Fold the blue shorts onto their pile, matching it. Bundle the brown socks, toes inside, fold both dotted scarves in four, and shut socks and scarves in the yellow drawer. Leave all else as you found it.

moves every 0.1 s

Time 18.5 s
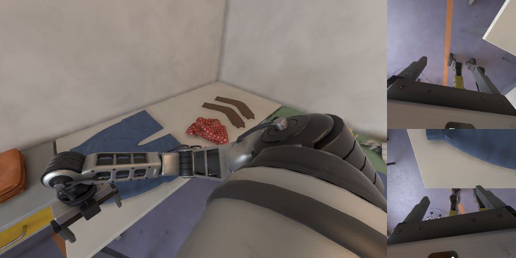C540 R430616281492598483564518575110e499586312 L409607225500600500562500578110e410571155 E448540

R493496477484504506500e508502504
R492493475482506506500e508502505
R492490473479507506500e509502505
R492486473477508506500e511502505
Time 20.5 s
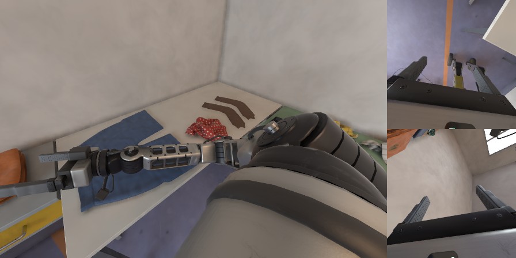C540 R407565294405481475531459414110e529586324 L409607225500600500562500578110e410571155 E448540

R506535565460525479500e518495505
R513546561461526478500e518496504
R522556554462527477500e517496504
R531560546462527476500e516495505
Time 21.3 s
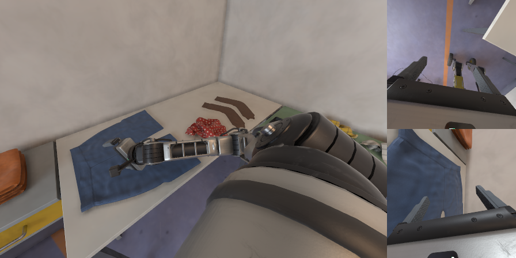C540 R429603332421551534455414525110e542581329 L409607225500600500562500578110e410571155 E448540

R531515505461530495500e506493506
R533513501465530495500e506493505
R533510497468529494500e506494504
R533509494471528493500e505494504
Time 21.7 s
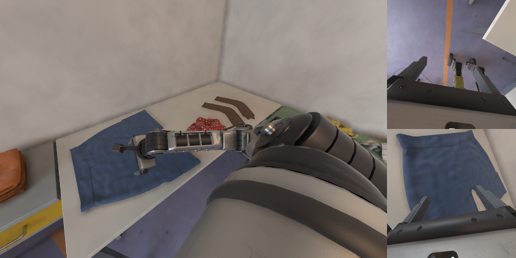C540 R443609333441575530474447581110e545578331 L409607225500600500562500578110e410571155 E448540

R533507492474528492500e505494504
R533505490476527492500e505494504
R532503489479525491500e505494503
R531502489482523490500e504495503
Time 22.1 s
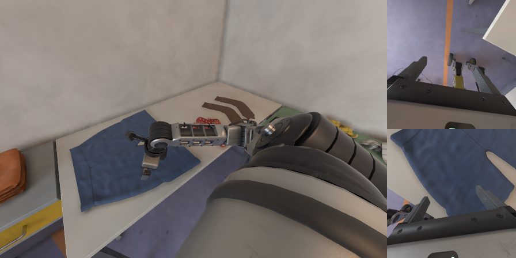C540 R457611329461590520507481598110e548576332 L409607225500600500562500578110e410571155 E448540

R529499489485522490500e503495503
R528498489487521490500e503496503
R526497490489519491500e504496502
R525497490491517491500e504496502
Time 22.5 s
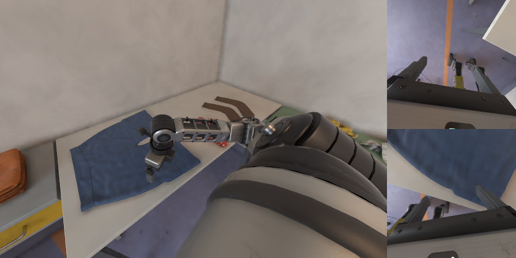C540 R470610324479597510536498593110e550574333 L409607225500600500562500578110e410571155 E448540

R523496491492515491500e503496502
R520495492493513492500
R518496494495511493500
R516497495496509493500
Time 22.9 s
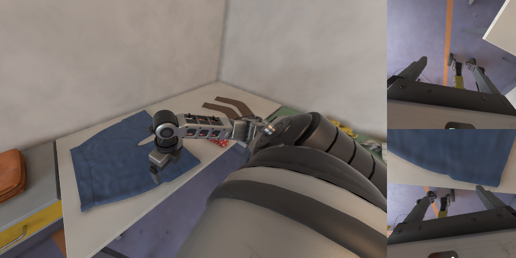C540 R479608321492600503554501584110e551572334 L409607225500600500562500578110e410571155 E448540

R513497496497507494500
R509497496498505496500
R507498497499504497500
R505498498499503498500
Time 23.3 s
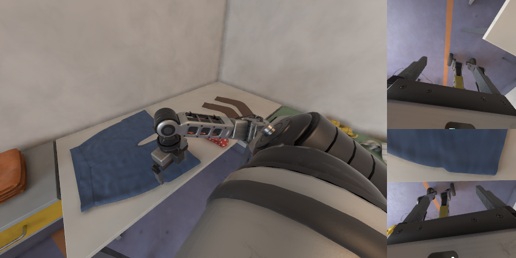C540 R483607319499600500561500579110e551572334 L409607225500600500562500578110e410571155 E448540

hold
hold
hold
E508500
E526498
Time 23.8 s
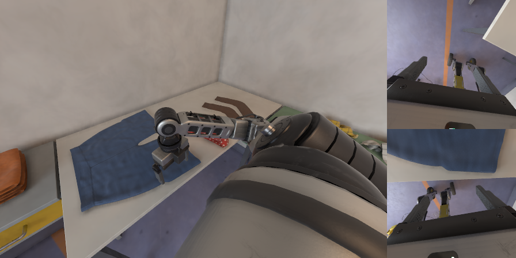C540 R484607319500600500562500578110e552572334 L409607225500600500562500578110e410571155 E449540

E552496
E581494
E608492
E632490
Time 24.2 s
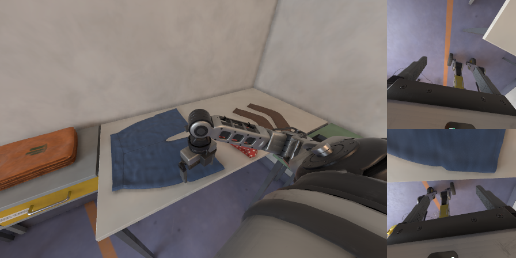C539 R505607320500600500579500562110e575572319 L411607246500600500579500562110e395572179 E462539

E651488
E663487
E669486
E668486
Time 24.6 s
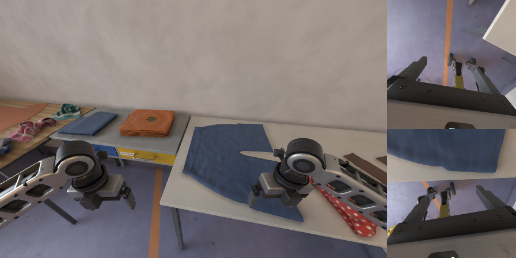C536 R566608293500600500600500492110e617574245 L447609302500600500600500492110e389573263 E504536

E661487
E647488
E628490
E603492
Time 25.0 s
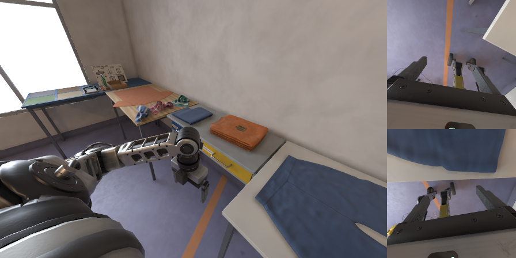C532 R593610239500600500574500433110e603575170 L504610320500600500574500433110e434574323 E542533

E574494
E543497
hold
hold
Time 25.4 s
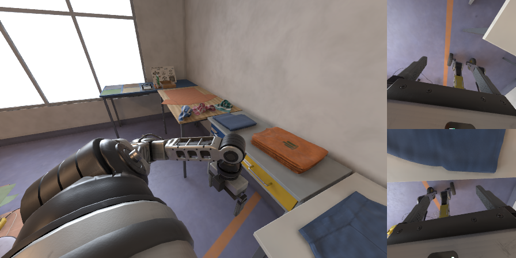C531 R593610215500600500555500416110e586575146 L527610316500600500555500416110e461575337 E557532

hold
hold
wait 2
E498501
E483510
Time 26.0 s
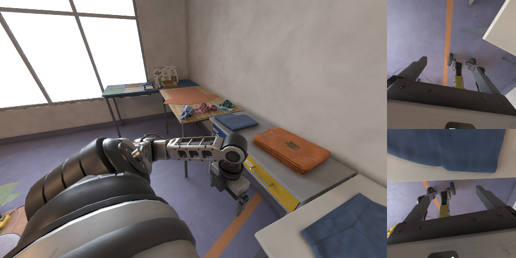C532 R593610215500600500555500416110e585575146 L527610316500600500555500416110e461575337 E557532

E456528
E422551
E391571
E370585
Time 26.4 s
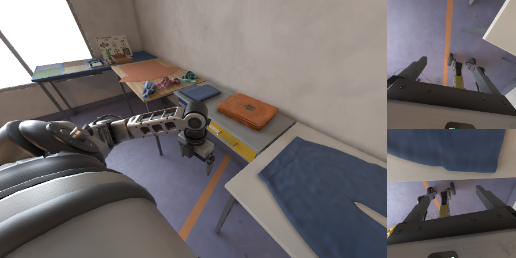C544 R591605248500600500579500439110e607571181 L496605321500600500579500439110e427570320 E538544

E362590
E368586
E388573
E419552
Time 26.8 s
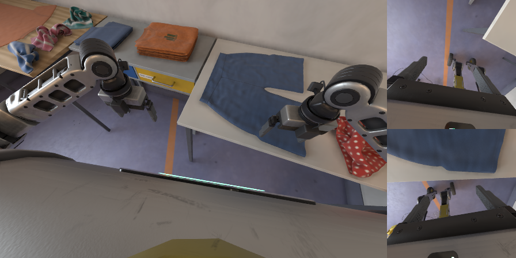C565 R569599298500600500599500489110e617564248 L449599311500600500599500489110e391563274 E506565

hold
hold
hold
hold
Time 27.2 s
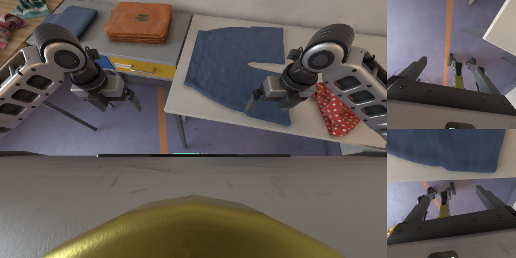C568 R561598306500600500600500500110e615563262 L441598306500600500600500500110e387562263 E500569

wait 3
E495496
E478479
E459460
E451452
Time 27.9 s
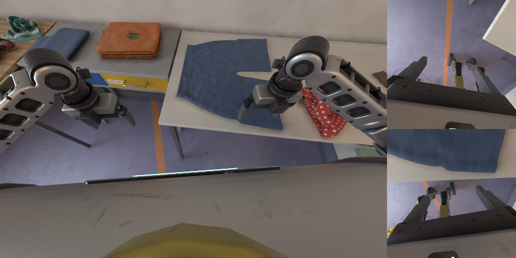C563 R554599310500600500600500510110e612565272 L434599298500600500600500510110e385564249 E494563

E463463
hold
hold
hold
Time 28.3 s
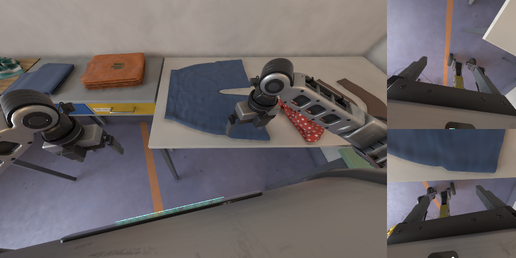C557 R546601313500600500598500520110e608566281 L429601289500600500598500520110e384565236 E489557

hold
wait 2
R502500501500498500500e505493501 L503500504500503500500
R505500502500495500495e509487501 L507500509500506500495e502499513
R509501502500491500500e512482500 L511500515500510500500e503497521
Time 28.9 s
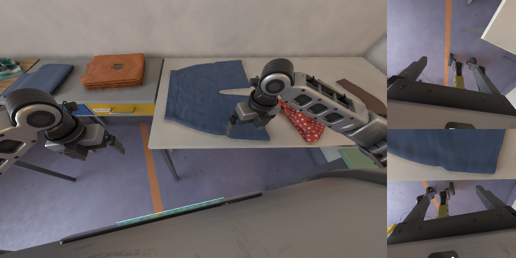C557 R547601313500600500598500522110e609563281 L429601290500600500599500517110e385565238 E488557

R512501503500489500495e514480498 L514500519500514500495e505496526
R514500503500487500500e513481495 L517500523500517500500e506493530
R515500504500485500496 L518500525500518500496e506489532
R514501504500485500500 L518501525501519500500e506487531
